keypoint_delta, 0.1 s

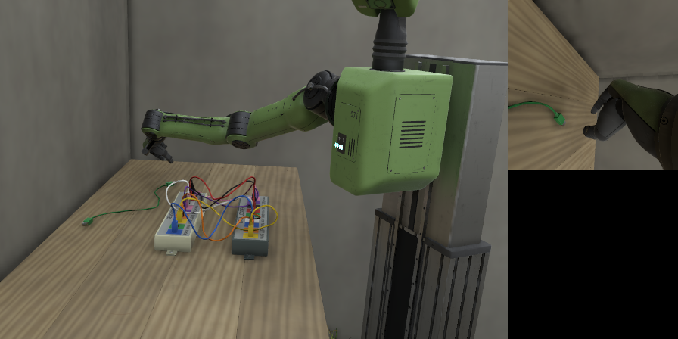R -280 444 1672, 47 72 52, -74 0 67, 16, tips 15 25 125, 15 69 126, 7 44 74, -10 40 66. Base. Camera 543, 1 27 96, 100 -4 0

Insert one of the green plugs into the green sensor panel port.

R500513500500500500500500501t500500500i500500500m500500499r500500500 B500500500
